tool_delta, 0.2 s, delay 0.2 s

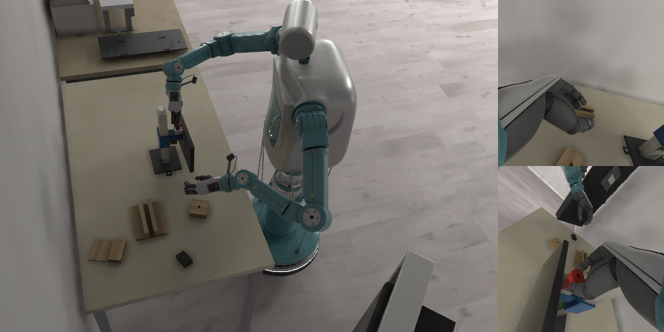R -179 1381 1376, 1 99 -15, 4 -15 -99, 13, tips 15 28 124, 16 67 125, 6 44 72. L -90 1374 1072, -54 57 62, 75 0 66, 30, tips 16 -24 124, 21 -70 125, 4 -69 125. Base. Camera 1596, 7 76 64, 100 -9 0

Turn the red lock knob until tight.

R501500500501490567487t504531488i505469487m500500495 L500500500t500500500i501500500m500500500 B500500500
